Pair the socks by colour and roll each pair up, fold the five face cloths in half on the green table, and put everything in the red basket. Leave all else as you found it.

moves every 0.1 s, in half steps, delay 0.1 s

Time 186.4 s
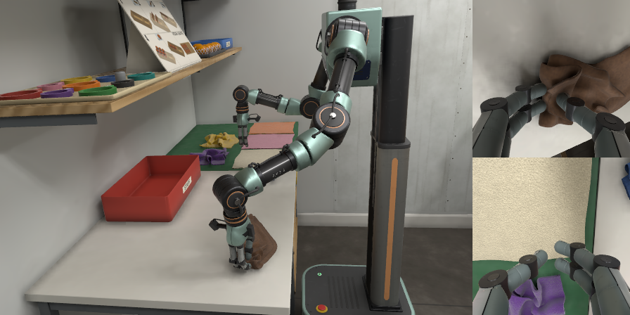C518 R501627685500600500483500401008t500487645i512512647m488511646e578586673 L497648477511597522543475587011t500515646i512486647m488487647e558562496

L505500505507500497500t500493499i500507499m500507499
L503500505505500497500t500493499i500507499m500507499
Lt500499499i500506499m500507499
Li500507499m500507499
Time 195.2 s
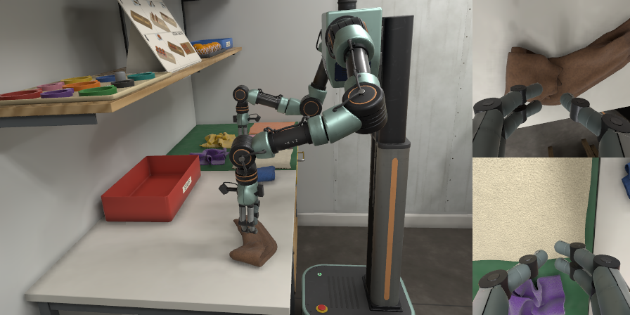C518 R501627685500600500483500401008t500487645i512512647m488511646e578586673 L503631494505599513532486594021t500520645i512481646m488481646e577548481

hold
hold
hold
L499500494500502500500t500505500i500495500m500495500
L497502485500504500500
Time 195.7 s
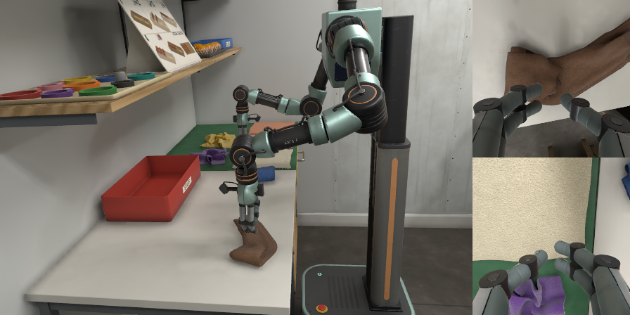C518 R501627685500600500483500401008t500487645i512512647m488511646e578586673 L503630495505599513532486594021t500520645i512481646m488481646e577548480

L492506476500506500500
L489510470500506500500
L488512467500506500500
L488514467498508502500
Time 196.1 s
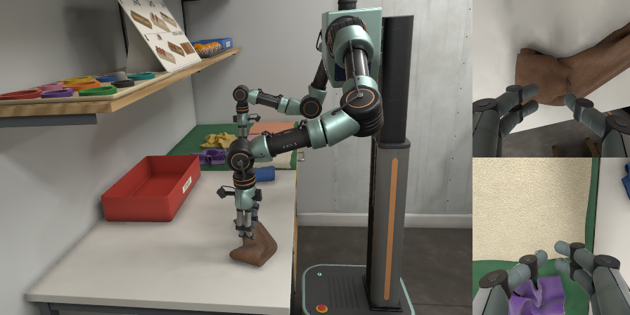C518 R501627685500600500483500401008t500487645i512512647m488511646e578586673 L501632490505599513536486592031t500525645i512477646m488477646e575551482

L487518469498510502500
L490524474500510500500
L493530482500510500500
L497534491498508500500
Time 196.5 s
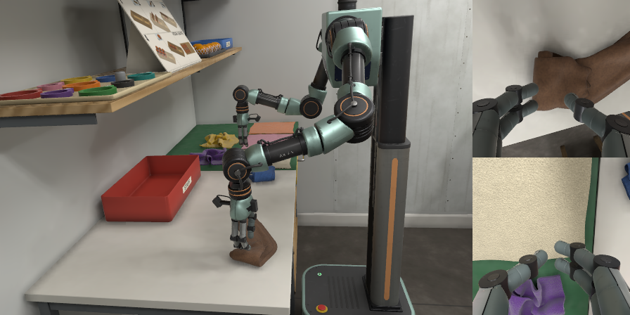C518 R501627685500600500483500401008t500487645i512512647m488511646e578586673 L499637483506599513542486590031t500525645i512477646m488476646e571556486

L500532498498504502500
L502530500
L504526501
L502520502500500500500
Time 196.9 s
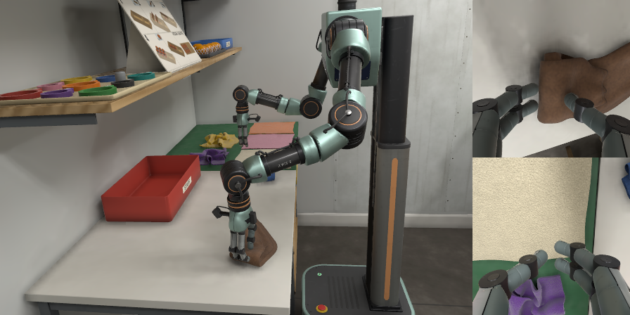C518 R501627685500600500483500401008t500487645i512512647m488511646e578586673 L498644481506599512545486588031t500525645i512477646m488476646e568561491

L500512502
L502506502
L502502500
hold
